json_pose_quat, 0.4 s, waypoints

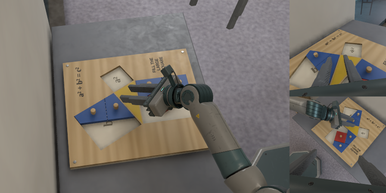R 433 -311 1083, 35 25 -90, 53 -85 -3, 128. L 697 -234 869, 62 -58 -53, -69 -73 0, 36. Camera 825 565 1955, -13 -58 -81, -98 21 0
{"right": {"position": [0.433, -0.311, 1.083], "rotation": [0.074, -0.937, -0.268, -0.210], "gripper": 0.128}, "left": {"position": [0.697, -0.234, 0.869], "rotation": [0.178, 0.813, -0.324, 0.450], "gripper": 0.036}}

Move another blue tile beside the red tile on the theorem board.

{"right": {"rotation": [0.073, -0.937, -0.268, -0.211]}, "left": {"position": [0.728, -0.211, 0.865], "rotation": [0.179, 0.812, -0.325, 0.451]}}
